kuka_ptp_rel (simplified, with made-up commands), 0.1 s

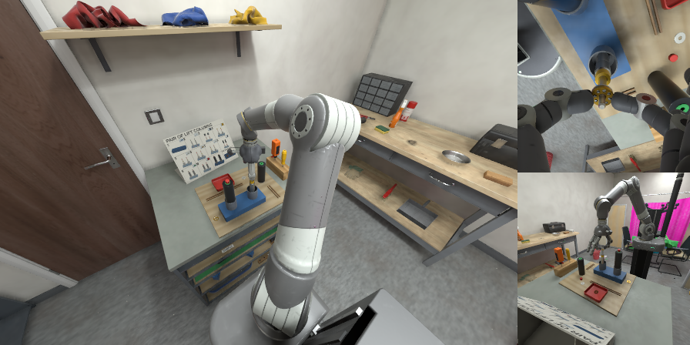R joints 64 27 47 100 -43 74 3, 534 -239 1074, 0 0 -100, 85 -53 0, 19, tips 0 -23 158, 30 101 174, 0 19 160, -30 101 173. Torso joints 782. Camera 7 107 1657, 59 -44 -68, -60 -80 0

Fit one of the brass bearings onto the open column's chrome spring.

PTP_REL {A1 0.10, A2 -0.48, A3 0.10, A4 -0.42, A5 0.18, A6 0.87, A7 -0.66}
GRIP(19.3)
SET_thumb({thumb_x 0.0, thumb_y -2.0, thumb_z 0.0})
SET_middle({middle_x 0.0, middle_y 2.0, middle_z 0.1})
